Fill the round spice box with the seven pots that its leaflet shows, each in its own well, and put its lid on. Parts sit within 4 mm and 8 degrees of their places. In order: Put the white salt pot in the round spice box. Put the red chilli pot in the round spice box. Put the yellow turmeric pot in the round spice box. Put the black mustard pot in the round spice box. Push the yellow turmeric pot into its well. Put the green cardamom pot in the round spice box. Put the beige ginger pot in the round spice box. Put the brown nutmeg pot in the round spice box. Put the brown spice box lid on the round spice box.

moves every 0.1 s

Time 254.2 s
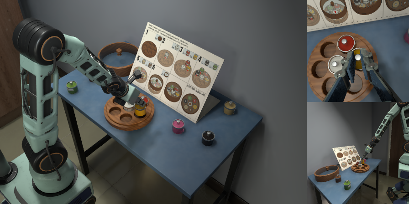C544 R481733491533583546581500441014e428605414

hold
hold
R499503500
R499506500501500500500
R499508500
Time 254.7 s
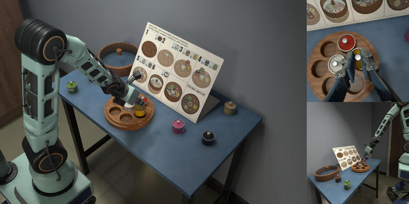C544 R480734491533582546581501441014e430605415

R500507500
R500507501
R500507500
R500507500
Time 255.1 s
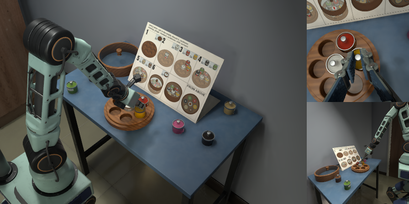C544 R480737491533582547581501441014e433606416

R500508500
R500508500
R500507500
hold
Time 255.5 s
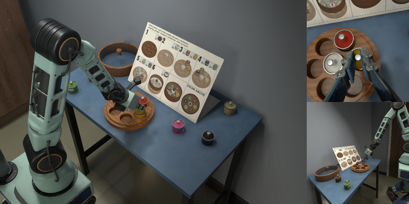C544 R480740491533582547581501441014e437608418

hold
R501502500500500500522
hold
hold
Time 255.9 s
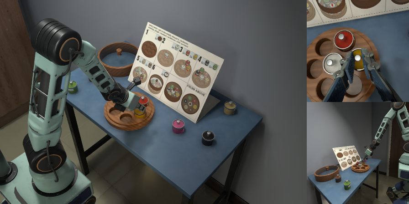C544 R480740491533582547581501441023e437608418

R500503500499500500500
R499503500
hold
R501502499
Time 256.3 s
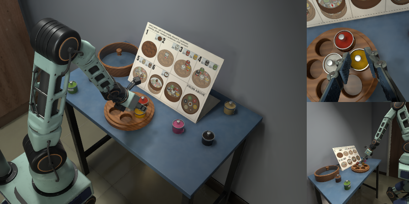C544 R480740492534582547581500441035e436608418

R505496496
R512489493
R524484490500503501500
R537484487499506502500
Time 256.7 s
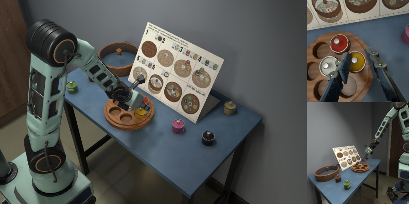C544 R485737489533583546580501440037e435607414

R548486483498510502500
R551489480498513502500
R549492480497515503500
R549493477497516504500
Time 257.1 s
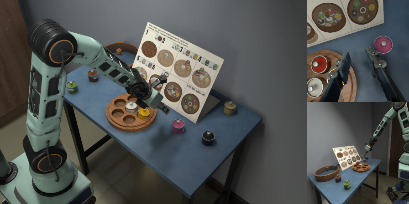C544 R506732481537585537568502427036e435607416

R549494475496517504500
R549495473496517503500e508507520
R547497473497515502500e512508519
R546499471497513502500e517510514
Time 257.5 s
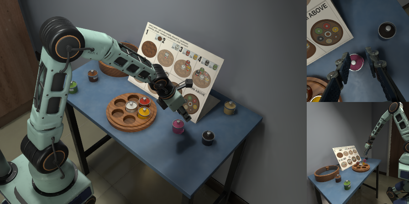C544 R527729469539589523549502413036e440610423

R543501471497511502500e522510509
R540504473498508501500e524511505
R530509481499504500500e522510503
R520512488e518509501
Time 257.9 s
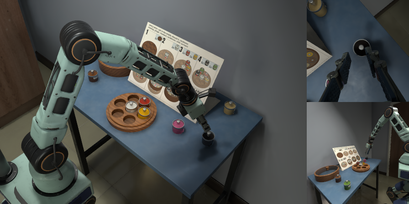C544 R544731458539591516538500407036e450615426

R510508495e510505501
Re503502500
hold
hold
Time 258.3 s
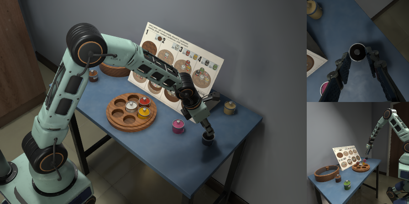C544 R547733457539591516538500407036e452616426

R503508502
R505516504
R506518505
R505515504
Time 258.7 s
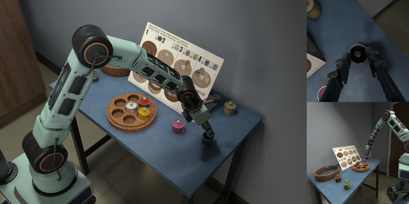C544 R548739458539591516538500407036e456619428

R504512503
R503509502
R502504501
R501501500
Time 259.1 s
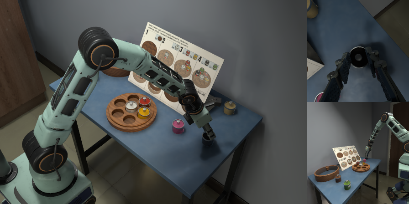C544 R550743459539591516538500407036e459621429

hold
R500500500500500500464
hold
hold
hold
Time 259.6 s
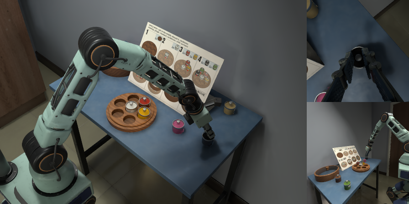C544 R550743459539591516538500407016e459621429

hold
hold
hold
hold
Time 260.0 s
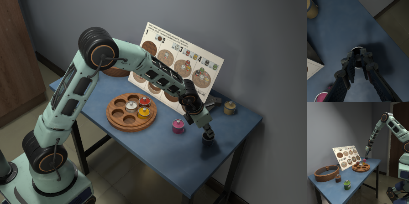C544 R550743459539591516538500407014e459621429

R499491502
R496481506
R490472517500499500500
R483470527500497500500
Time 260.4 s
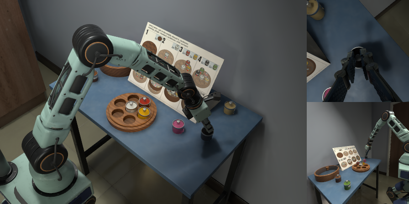C544 R548736463539591516539500408014e454618429

R476473535500494500500
R470476539500491500500
R466481540500489500500
R464483539500487500500
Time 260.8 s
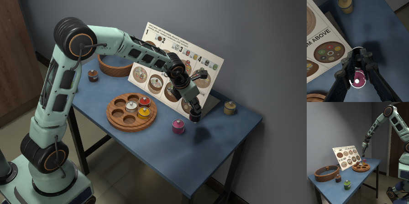C544 R535725479537590521550500413014e444614430

R461486536500486501500
R458487535501485501500
R457489533501485500500
R454490530500485500500
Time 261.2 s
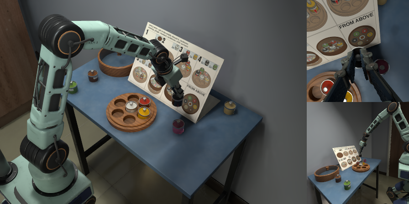C544 R518719494532590529567500426014e436610428

R452491527500484500500
R451493524500484501500
R448494522500485501500
R447496519500485501500
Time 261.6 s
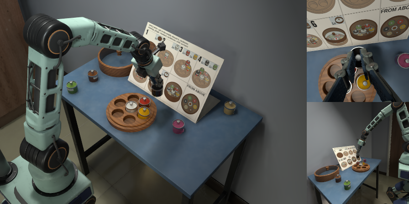C544 R496716505524591535582500443014e429607424

R446499515500486500500
R446502512500487500500
R446506509500489501500
R447512506500491501500
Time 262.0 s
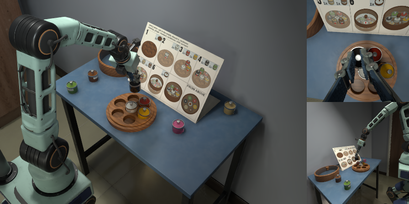C544 R472717511517590539592500460014e423606420

R454520502500494501500
R463527500500497500500
R478527500
R490523500
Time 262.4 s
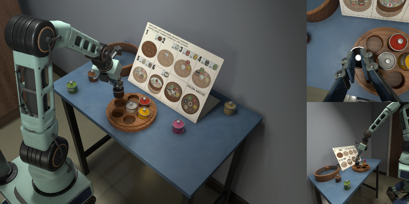C544 R456728512515590540594499466014e421606422

R498512500
hold
R500499499
hold
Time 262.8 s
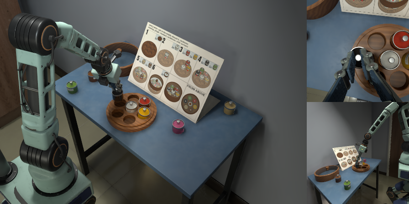C544 R456731512515590540594500466014e422606424

hold
R502500497
R505501493
R505501492
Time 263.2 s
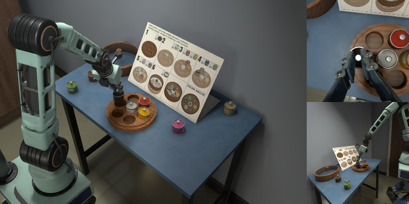C544 R457731510515590540594500466014e422606423

R504501495
R502501497
hold
hold
R500499500
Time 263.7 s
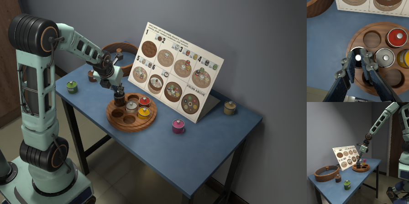C544 R458731508515590540594500466014e423606423

R500500500
R500503500
R500507500
R500509500
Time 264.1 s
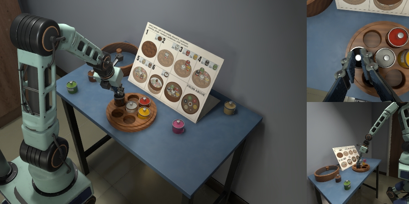C544 R458733509515591540594500466014e423606424

R500508500
R501507500
R500508500
R500508500
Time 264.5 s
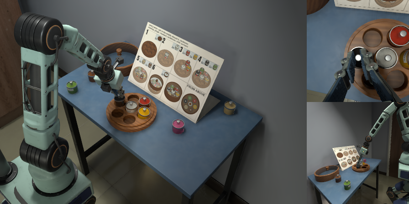C544 R458737509515591540594500466014e425607426

R500507500
R500507500
R500507500
R500504500
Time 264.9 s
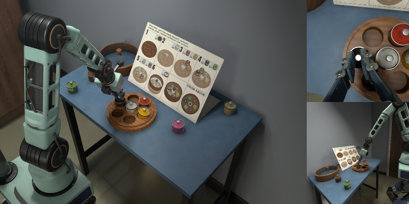C544 R458740509515590540594500466014e426608429

hold
R500501500
hold
R500502500500500500522
hold
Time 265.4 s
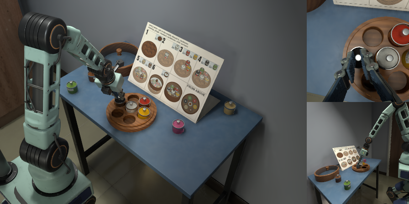C544 R458740509515590540594500466015e426608429

hold
hold
hold
hold
R500498500
